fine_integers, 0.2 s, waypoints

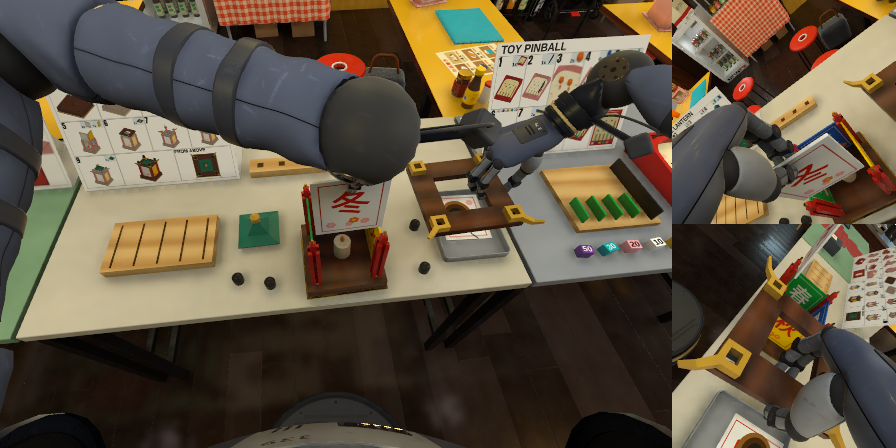R 504 -289 239, 0 0 -100, -14 99 0, 33, tips 15 23 124, 24 71 125, 6 71 126, -10 43 56, -22 42 51. L 422 -22 352, 7 1 -100, -99 -13 -7, 0, tips 15 -40 124, 23 -53 125, 7 -52 125, -10 -43 56, -22 -41 51. Base. Head 0 56. Camera 122 0 693, 56 0 -83, 0 -100 0
50442,-28880,23942,2136,-31331,55,3320,1527,2319,12428,2353,7128,12538,648,7149,12573,-1004,4314,5572,-2205,4179,5066,42180,-2209,35169,-23266,20332,-708,0,1521,-4030,12353,2316,-5250,12498,660,-5248,12474,-1029,-4264,5587,-2180,-4150,5098,0,0,0,-18,9784

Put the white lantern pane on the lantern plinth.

50401,-28888,24010,2137,-31334,4,1869,1751,5062,11609,2186,5554,12131,591,5761,12116,-1015,4337,5561,-2158,4186,5096,42156,-2316,33953,-23347,20411,-311,0,2055,-8336,9553,1696,-2864,11198,372,-2959,10968,-1052,-4297,5568,-2139,-4147,5095,2,-3,-3,-23,9783
